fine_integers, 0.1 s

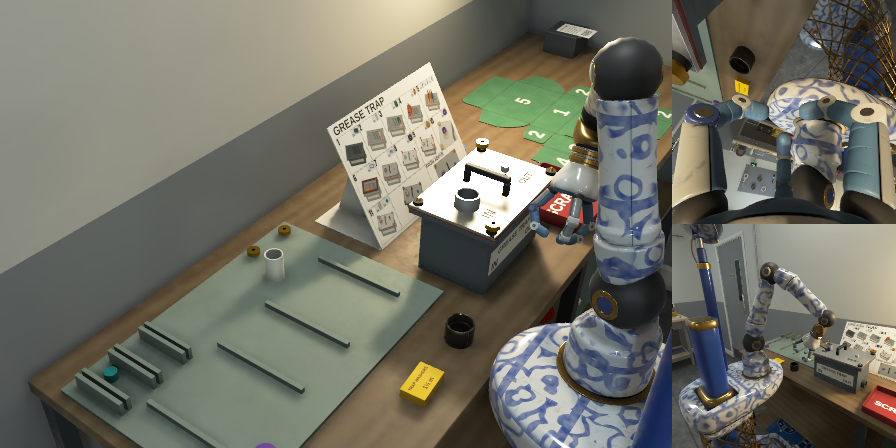R 237 -165 194, -3 54 -84, -100 0 4, 38, tips 0 -26 132, 23 13 133, -24 13 133. Base. Camera -135 978 1057, 50 -64 -59, -79 -61 -1
23727,-16483,19366,-18928,19239,5987,3755,0,-2637,13247,2341,1320,13254,-2354,1338,13270,0,0,0

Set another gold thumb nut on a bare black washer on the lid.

25153,-18079,19757,-21200,18857,4799,3802,0,-2661,13184,2377,1372,13181,-2344,1291,13267,0,2,1
